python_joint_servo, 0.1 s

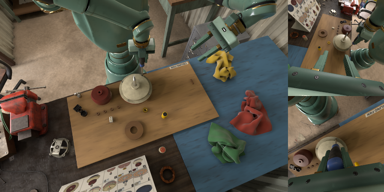R joints 138 -7 -122 105 143 -61 119, 363 57 217, 0 0 -100, 26 97 0, 29. L joints 85 57 -51 92 156 -109 -15, 501 237 359, -1 -71 -70, -100 1 0, 45. Torso joints 291. Base. Camera 770 -78 801, -36 13 -93, 34 94 0
right.servo_j([2.403, -0.120, -2.122, 1.830, 2.501, -1.059, 2.069])
right.gripper.move(0.029)
left.servo_j([1.477, 0.997, -0.891, 1.607, 2.718, -1.911, -0.270])
left.gripper.move(0.045)
torso.move(0.291)
base.move(0.000, 0.000, 0.000)

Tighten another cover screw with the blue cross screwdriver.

right.servo_j([2.494, -0.195, -2.209, 1.822, 2.625, -0.960, 2.426])
right.gripper.move(0.019)
